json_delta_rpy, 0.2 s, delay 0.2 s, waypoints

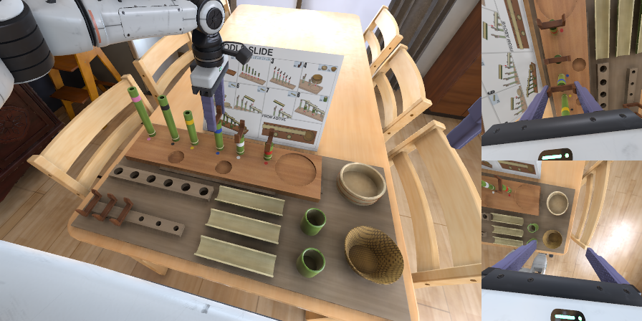R 409 -285 1074, 0 0 -100, 0 -100 0, 128. L 586 201 871, 0 0 -100, -100 1 0, 65. Base. Head 14 52. Camera 143 18 1279, 60 15 -79, 24 -97 0

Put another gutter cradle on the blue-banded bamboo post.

{"right": {"position": {"x": -0.1, "y": 0.1, "z": -0.2}}, "left": {"position": {"x": 0.2, "y": -0.2, "z": -0.7}, "rotation": {"roll": -0.3, "pitch": 0.2, "yaw": 0.2}, "grip": 0.70}, "base": {"forward": -0.2, "left": 0.0, "turn_left": 0.0}, "head": {"pan": 0.1, "tilt": -0.1}}
